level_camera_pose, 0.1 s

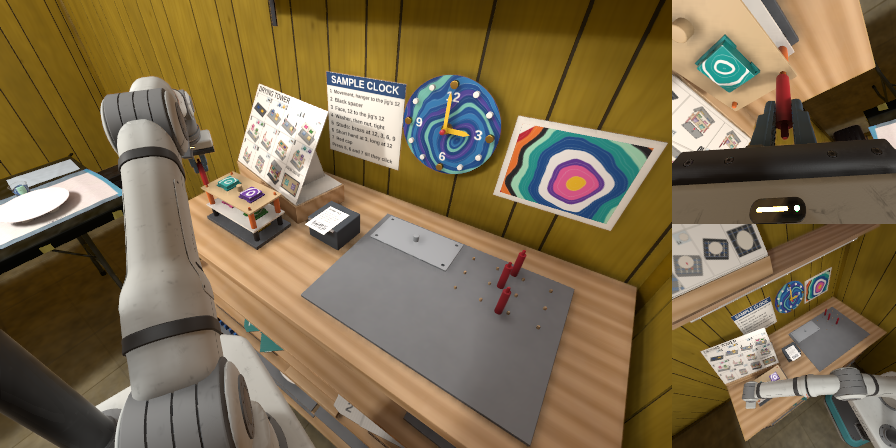R -433 462 872, -12 94 32, -93 0 -36, 16. Camera 660, -2 63 78, 100 4 0
R392616468488594532407500464016

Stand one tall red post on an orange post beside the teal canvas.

R392617468488594532407500464000
